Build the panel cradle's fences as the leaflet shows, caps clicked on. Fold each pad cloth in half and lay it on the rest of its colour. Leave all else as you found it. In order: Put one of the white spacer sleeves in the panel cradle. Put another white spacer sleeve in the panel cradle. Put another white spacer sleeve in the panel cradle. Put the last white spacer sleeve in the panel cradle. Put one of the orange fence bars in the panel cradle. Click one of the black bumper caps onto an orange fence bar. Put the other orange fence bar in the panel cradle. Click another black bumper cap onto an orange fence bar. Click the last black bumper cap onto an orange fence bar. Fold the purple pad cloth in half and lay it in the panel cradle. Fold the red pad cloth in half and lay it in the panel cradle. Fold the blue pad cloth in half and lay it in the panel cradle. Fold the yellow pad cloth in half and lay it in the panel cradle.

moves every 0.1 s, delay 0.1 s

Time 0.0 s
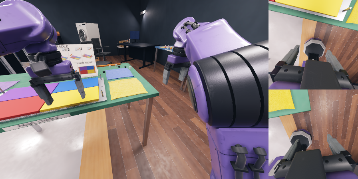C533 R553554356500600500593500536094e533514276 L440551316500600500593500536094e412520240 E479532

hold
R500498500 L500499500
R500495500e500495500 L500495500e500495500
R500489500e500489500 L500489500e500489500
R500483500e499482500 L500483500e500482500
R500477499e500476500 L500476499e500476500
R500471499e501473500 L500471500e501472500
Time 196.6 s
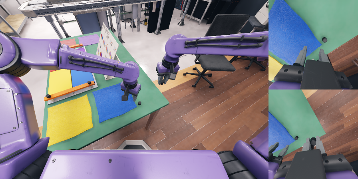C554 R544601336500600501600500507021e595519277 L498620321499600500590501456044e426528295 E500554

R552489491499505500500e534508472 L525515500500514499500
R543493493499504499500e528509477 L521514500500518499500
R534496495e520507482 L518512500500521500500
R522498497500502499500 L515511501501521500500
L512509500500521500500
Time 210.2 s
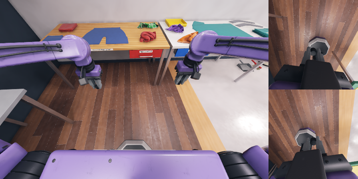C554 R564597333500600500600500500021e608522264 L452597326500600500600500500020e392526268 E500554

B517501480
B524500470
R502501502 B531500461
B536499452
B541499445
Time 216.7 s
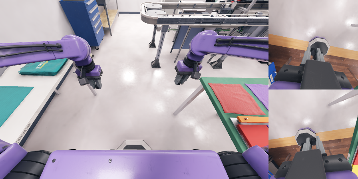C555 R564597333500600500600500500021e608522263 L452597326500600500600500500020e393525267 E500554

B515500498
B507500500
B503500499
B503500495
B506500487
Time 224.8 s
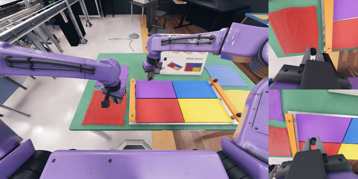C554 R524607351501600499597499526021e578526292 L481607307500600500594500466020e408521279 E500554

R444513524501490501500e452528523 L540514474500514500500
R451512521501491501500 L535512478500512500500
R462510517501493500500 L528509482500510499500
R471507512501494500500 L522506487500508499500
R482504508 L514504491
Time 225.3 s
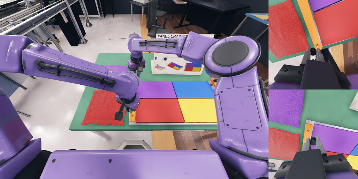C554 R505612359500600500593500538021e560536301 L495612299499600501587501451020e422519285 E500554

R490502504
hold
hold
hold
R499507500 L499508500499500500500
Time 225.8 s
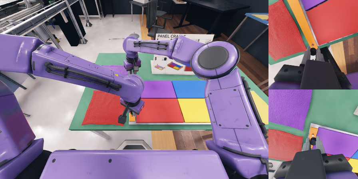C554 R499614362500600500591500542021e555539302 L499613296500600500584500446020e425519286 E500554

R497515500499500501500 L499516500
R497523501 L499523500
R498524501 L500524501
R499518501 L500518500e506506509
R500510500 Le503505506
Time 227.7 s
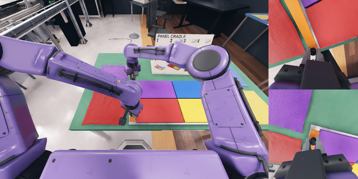C554 R498622361499600499591501542021e555543304 L498622296500600500584500446020e428522290 E500554

hold
L500501499
L500502499
L499504499
hold
L500504500
L500504500
L500505499
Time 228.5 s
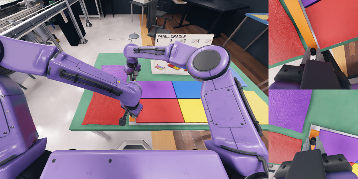C554 R498622361499600500591501542021e555543304 L498623296500600500584500446020e428522290 E500554

L500504499
L500504500
L500504500
L500504500
L500504499
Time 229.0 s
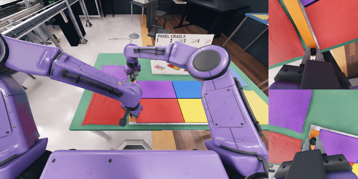C554 R498622361499600499591501542021e555543304 L498625296500600500584500446020e429523291 E500554

L500504499
L499505499
L499506500
L499507500
L499509500
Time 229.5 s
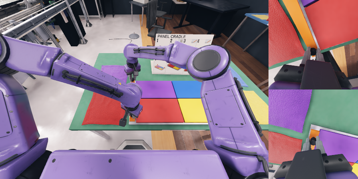C554 R498622361499600500591501542021e555543304 L498625296500600500584500446020e429523291 E500554

L499509499
L499511499
hold
hold
hold
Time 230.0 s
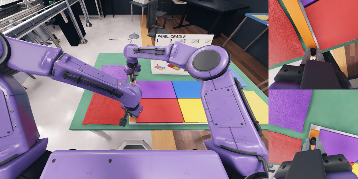C554 R498622362499600500591501542021e555543304 L499626297500600500584500446021e429523292 E500554

hold
L499507499
L499505499
L499502499
L499500499
L499499499
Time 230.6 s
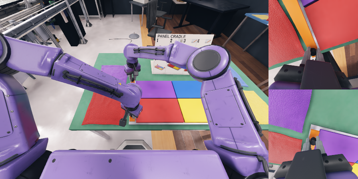C554 R498622361499600500591501542021e555543304 L498626296500600500584500446020e429523291 E500554

L499498499
hold
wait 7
R500502499
R500503499
R500504499
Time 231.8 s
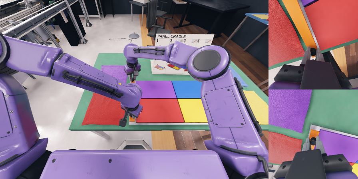C554 R498622361499600499591501542021e555543304 L498626296500600500584500446020e429523291 E500554

R499504499
R499504499
R499505499
R500505500
R500504500
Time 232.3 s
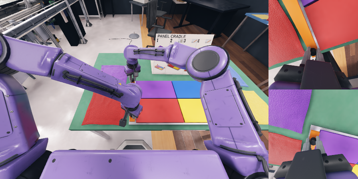C554 R498624361499600500591501542021e554543304 L498626296500600500584500446020e429523291 E500554

R500504500
R500504499
R500504499
R500505499
R500506499
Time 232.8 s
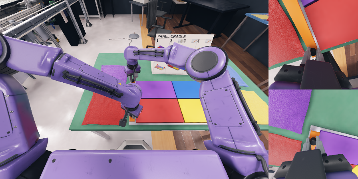C554 R498625361499600500591501542021e554544304 L498626296500600500584500446020e429523291 E500554

R500507499
R500509499
R500510499
R500511499
R500512499
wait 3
R500508499
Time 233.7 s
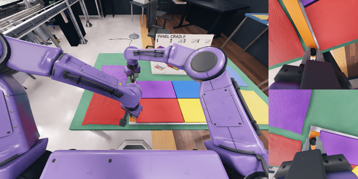C554 R498625362499600500591501542021e554544305 L498626297500600501584500446020e429523291 E500554

R500506499e502504502
R500503499e502503501
R500500499e502502501
R500499499
R500498499
R500497499
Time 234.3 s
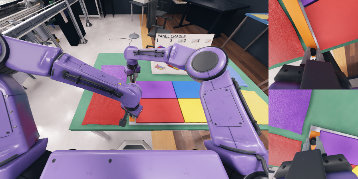C554 R498625361499600500591501542021e555544304 L498625296500600500584500446020e429523291 E500554

hold
hold
hold
hold
hold
hold
R500499499 L500499499
hold
hold
hold
L500500499500500500500
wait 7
R500500499500500500529 L500500499500500500530
hold
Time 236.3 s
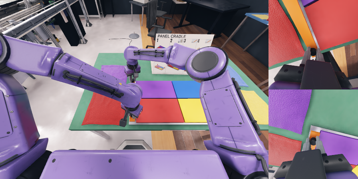C554 R498625361499600500591501542021e555544304 L498625296500600500584500446020e430523291 E500554

hold
R500500500
hold
hold
hold
R500492500 L500492500
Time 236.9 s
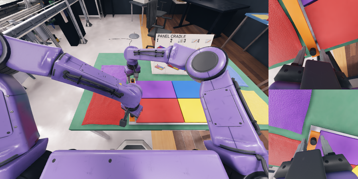C554 R498625361499600500591501542050e555544305 L498626296500600500584500446050e430523291 E500554

R500484500 L500483500
R500474500 L499472500
R500469499 L499466500
R500473499500497499500 L497470500500503500500
R500481499500493499500 L494478502500507500500e482500495
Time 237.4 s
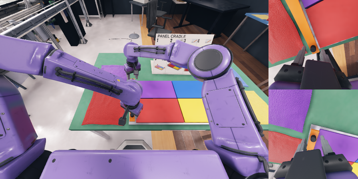C554 R498619361499600500591501542050e555541303 L498619296500600500584500446050e427520288 E500554

R499490500500488499500 L484488504499512500500
R498496500500485500503 L473494508499515500500
R497498500500483500500 L459497511500516500500
R496499499500482500500 L449498514500517500500e445519488
R495499498500482500500 L441498517500517500500e438524483
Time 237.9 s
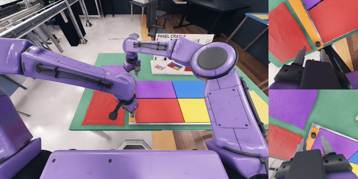C554 R498614361500600500585500552053e555540303 L493613297500600500577500436050e417522286 E500554

R495499498500482500500 L435499520500518500500e435530478
R494500498500482500500 L433500522500518501500e437533473
R493500498500483500503 L433500524500518501500e442536471
R492500498500483500500 L438500525500517501500e451535472
R491499497500483500500 L444500527500517501500e460533475
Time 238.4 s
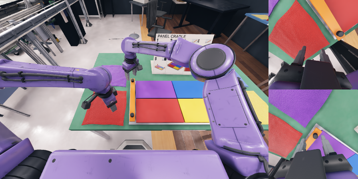C554 R496614360500600500569500573056e555542304 L468613306501600500558499419050e393533277 E500554

R490499497500482500500 L452501528500517501500
R489500496500482500500 L459501530500517501503
R488500497500482500500 L465500533500516501500
R488499496500482500500 L468500536500516501500
R487499497500483500500e494508502 L470501540501515501500
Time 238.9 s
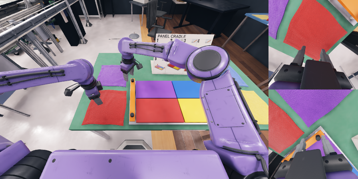C554 R492614359500600500550500587056e553544304 L450613317501600499539499408053e381544270 E500554

R486500496500482500503 L471502544501515501503
R484500495500483500500 L473502548501515500500
R484500495500482500500 L475502551500515500500
R484500495501482500500 L478501554500516500500e511506522
R483500495500483500500 L480501555501515500503
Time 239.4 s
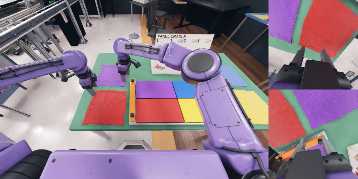C554 R487614358500600500528500596059e550546305 L439613333501600499519499402056e381547273 E500554

R484500495500484500500 L484502552501514500500
R486500496500486500500 L487502547501512500500
R488500496500489500500 L491501538501510500500
R491500497500492500500 L495501529501507500500
L498500519
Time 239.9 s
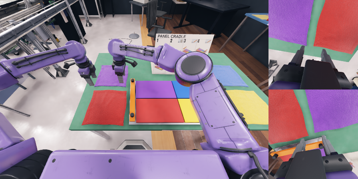C554 R481614356500600500508500600059e546548304 L432614352501600499501499400059e387548283 E500554

R497500499
L500500504501501500500
hold
hold
hold
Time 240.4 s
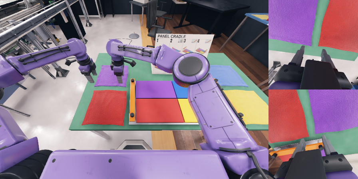C554 R479614356500600500504500600059e545549304 L432614357500600500497500400059e389549285 E500554

B501500500
B509500500
B523500500
B540500501
B552500501
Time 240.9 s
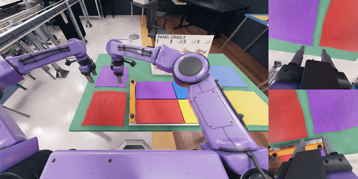C554 R479613356500600500504500600059e545549306 L432614358500600501497501400059e389549287 E500554

B557500501
B555500501
B547500501
B533500501
B516500500
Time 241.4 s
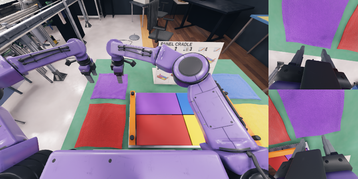C555 R479614355500600499504501600059e545549303 L432615357501600499497499400059e389549284 E500554

hold
hold
hold
L500500501
hold
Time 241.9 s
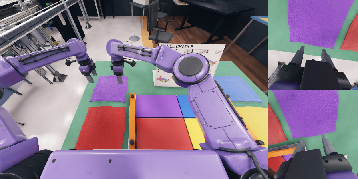C554 R479614356500600500504500600059e544549305 L432614357500600500497500400059e389549286 E500554

hold
hold
hold
hold
hold
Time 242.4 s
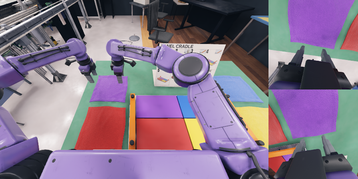C554 R479614356500600500504500600059e545549305 L431614357501600500497500400059e389549285 E500554

R500504500 L500504500
R501508499 L501508499
R501515498 L501515499
R501521499 L501520499
R501527499 L501527499
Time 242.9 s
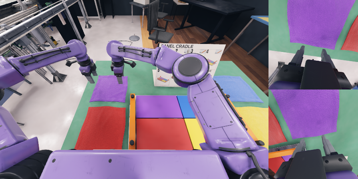C554 R479616356501600500504500600059e545550305 L432616357500600500497500400059e389549286 E500554

R501533498 L502532499
R501536498 L501537499
R500537499500499501500 L501537499
R500534500 L501535499e500516506
R500531500 L501530500
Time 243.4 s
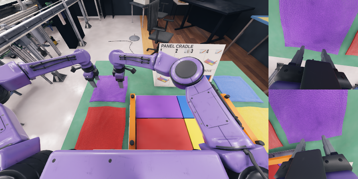C554 R480628355500600500504500600059e545554306 L432628357500600500497500400059e389553287 E500554

R500524500 L500524500
R501518499 L500517500
R501511500e501508502 L500511499
hold
R500502500
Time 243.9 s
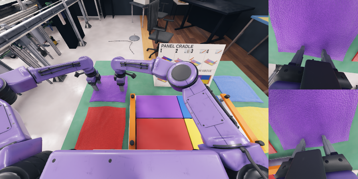C554 R480637355500600500503500600059e544558307 L432637357500600500497500400059e390557289 E500554

L500500500
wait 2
L500500500
R500502500 L500502500
R500503500 L500503500
R500504500 L500504500
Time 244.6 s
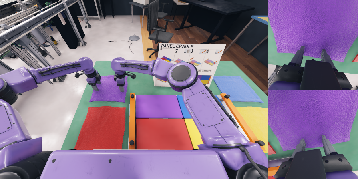C554 R479638355500600500503500600059e544559307 L432638357501600500497500400059e389557289 E500554

R500504500 L500504500
R500504500 L500504500
hold
hold
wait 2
R500503500500500500494 L500503500500500500493
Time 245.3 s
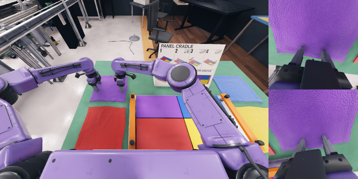C554 R479639355500600500503500600059e544560308 L432639357500600500497500400059e389558289 E500554

hold
L500504500
hold
R501503500500500500494 L500503500499500500495
hold
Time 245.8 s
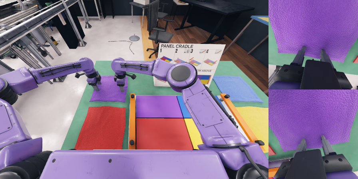C554 R479639355500600500503500600048e544560308 L432639357500600501497501400049e389558289 E500554

R500501501 L500501501500500500500
hold
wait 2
R500501501500500500503
R500501501500500500493 L500501501500500500492
R500502501 L500502501
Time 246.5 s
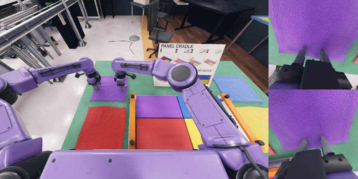C554 R479638355500600500503500600048e544559307 L432638357500600501497501400048e390557289 E500554

hold
R500503500 L500503500500500500503
R500503500500500500496 L500503500500500500497
hold
R500503500 L500504500
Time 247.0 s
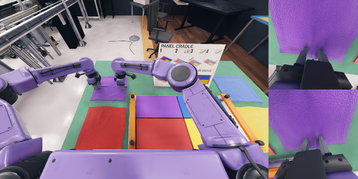C554 R479639355499600501503500600038e544560308 L432638357500600501497501400038e390557289 E500554

hold
R500503500500500500494 L500503500500500500493
hold
R500504501500500500495 L500504500499500500495
hold
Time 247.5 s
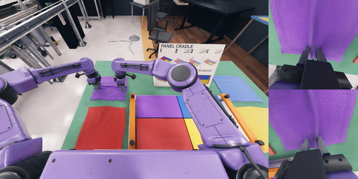C554 R479639355499600501503499600029e544559308 L432638357500600501497501400028e389557289 E500554

R500503501499500500493 L499504501499500500494
hold
R500504501499500500496 L499504500500500500495
hold
R500503500500500500493 L499504500500500500494
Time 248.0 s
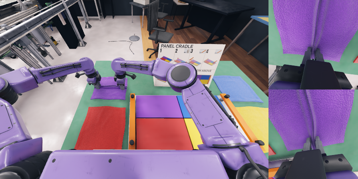C554 R479639356499600500503500600019e544560308 L432639357500600501497501400018e390558290 E500554

hold
R500504500500500500496 L499503501499500500495
hold
R500503501500500499496 L500504500500500500497
hold
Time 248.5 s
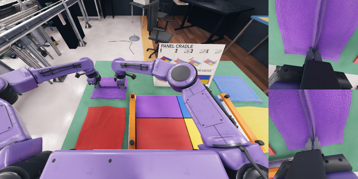C554 R479639356499600501503500600008e544560308 L432638357500600500497500400007e390557290 E500554

hold
R500504500
hold
R500503500
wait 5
R500504501
hold
R500503500
hold
hold
hold
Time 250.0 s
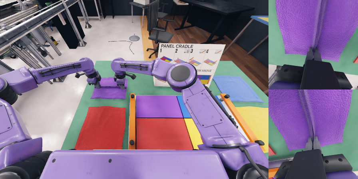C554 R479639355500600501503499600007e544559307 L432639357500600501497501400007e389557289 E500554

R500504501
hold
R500503500
hold
hold
hold
hold
R500504501
hold
R500503500
hold
hold
hold
hold
hold
R500504501
hold
R500503500
hold
hold
hold
hold
hold
R500504501
hold
R500503500
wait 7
R500504501
hold
R500503500
hold
hold
hold
hold
hold
R500500501 L499500500
R500495501 L499495500499500500500
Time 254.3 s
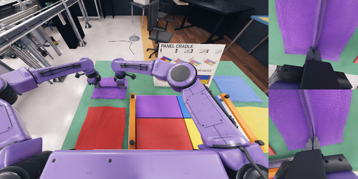C554 R479639355500600501503499600007e544559307 L432639357500600501497501400007e389557289 E500554

R500487501 L499487500
R500479500 L499479500
R501471499 L500471500
R501466499 L500466499
R501463500499500500500 L500463500499500500500
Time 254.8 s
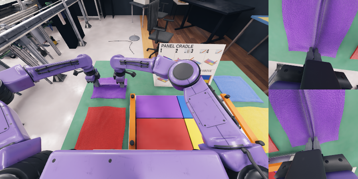C554 R479632355500600501503499600007e545556307 L432632357500600500497500400007e389555288 E500554

R501462500 L500462500
R500462500 L499462500e501488496
R501462500 L500462500e501489496
R502462499 L502461498
R505461497 L504461497
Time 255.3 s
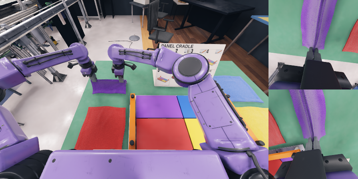C554 R480618355500600500503500600007e545550305 L432618357501600500497500400007e389550286 E500554

R508460495e511481495 L508460495
R512459492e516479495 L512459492
R516460489 L515460489
R519462487 L518462487
R521468486 L520468486
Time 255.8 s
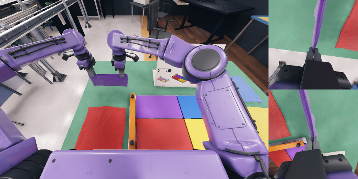C554 R483603353500600500503500600007e549542303 L436602354501600500497500400007e391544284 E500554

R521474485 L521474485
R522482484 L521482485e505490498
R522488484 L521489484499499500500e504493498
R522493482 L522493483e503494499
R523495481499499500500 L523495480
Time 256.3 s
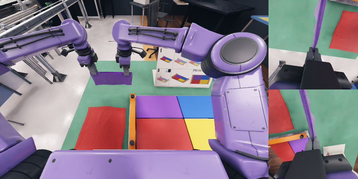C554 R491594347500600500503500600007e559533300 L444594349501600500497500400007e392538282 E500554

R525496479 L524496479
R526497478e533491491 L526497477
R527497476e533492490 L527497476
R528497476 L528497474500499500500
R530497474 L528497473
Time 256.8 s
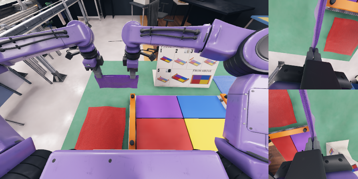C554 R501593339499600500503500600007e571529296 L453593340500600499497499400007e394535281 E500554

R531497473500499499500 L529497472
R531498472 L530497472
R532498472 L531497471
R532498472e536498482 L532498471e511489501
R533498472499499500500 L532498471500499500500e513489501
